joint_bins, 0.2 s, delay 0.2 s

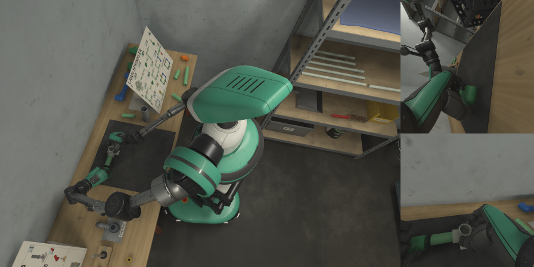R joints 49 -8 -85 54 1 -46 110, 509 210 50, 14 47 -87, 98 -16 7, 17, tips 15 24 124, 16 68 125, 7 45 63, -10 42 56, -22 41 51. L joints 47 47 -71 39 140 -79 -155, 458 333 23, 34 -38 -86, 42 88 -22, 24, tips 14 -20 124, 15 -73 125, 6 -45 63, -10 -42 56, -22 -42 51. Torso joints 361. Base. Camera -83 411 1305, 18 -39 -90, -85 -53 7

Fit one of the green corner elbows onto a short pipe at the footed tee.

128 128 128 129 129 128 127 4 128 128 128 128 128 128 128 128 128 128 128 128 128 128 128 134 117 126 111 124 119 126 22 128 128 128 128 128 128 128 128 128 128 128 128 128 128 128 128 128 128 128
